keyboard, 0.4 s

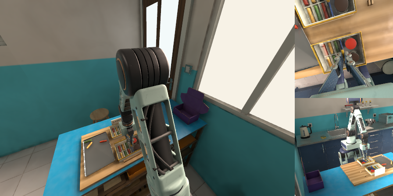R -115 600 418, 0 100 -1, 88 0 48, 7. Base. Camera 687, 0 51 86, 100 0 0

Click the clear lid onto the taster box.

> f10 x7
